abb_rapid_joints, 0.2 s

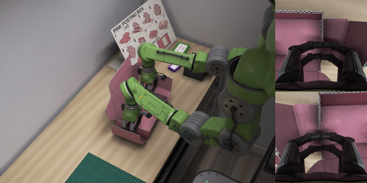R joints -12 4 53 34 39 -116 -44, 533 -101 67, -6 0 -100, -8 100 0, 0, tips 18 -7 130, 18 6 130, -18 7 130, -18 -5 127. L joints -10 -9 54 50 40 -118 -35, 496 121 60, -1 0 -100, -9 100 0, 0, tips 18 9 130, 18 -3 127, -18 -8 130, -18 5 127. Torso joints 789. Base. Camera 24 890 1287, 34 -58 -74, -87 -50 0
T_ROB_R: MoveAbsJ [-11.8,4.1,52.9,34.1,39.1,-116.0,-44.1], vmax, fine, tool0;
T_ROB_R: g_MoveTo 0.0;
T_ROB_R: Set_thumb [18.4,-6.8,130.5];
T_ROB_R: Set_index [18.4,5.9,130.4];
T_ROB_R: Set_middle [-18.4,7.2,129.6];
T_ROB_R: Set_ring [-18.4,-4.8,127.0];
T_ROB_L: MoveAbsJ [-10.3,-9.0,54.5,50.1,40.1,-118.3,-34.9], vmax, fine, tool0;
T_ROB_L: g_MoveTo 0.0;
T_ROB_L: Set_thumb [18.1,9.4,130.0];
T_ROB_L: Set_index [18.4,-2.8,127.4];
T_ROB_L: Set_middle [-18.4,-7.6,130.2];
T_ROB_L: Set_ring [-18.4,4.6,127.3];
Set_torso [789.4];
Set_base [0.0,0.0,0.0];

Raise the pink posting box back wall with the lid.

T_ROB_R: MoveAbsJ [-11.9,3.9,51.9,33.9,38.7,-115.1,-44.5], vmax, fine, tool0;
T_ROB_R: Set_thumb [18.4,-5.4,129.5];
T_ROB_R: Set_index [18.4,2.6,128.4];
T_ROB_R: Set_middle [-18.4,3.9,128.8];
T_ROB_R: Set_ring [-18.4,-3.7,128.9];
T_ROB_L: MoveAbsJ [-10.3,-8.5,53.4,49.7,39.5,-117.2,-35.5], vmax, fine, tool0;
T_ROB_L: g_MoveTo 0.2;
T_ROB_L: Set_thumb [18.1,3.9,127.0];
T_ROB_L: Set_index [18.4,2.7,125.5];
T_ROB_L: Set_middle [-18.4,0.4,125.2];
T_ROB_L: Set_ring [-18.4,0.2,125.8];
Set_torso [788.3];
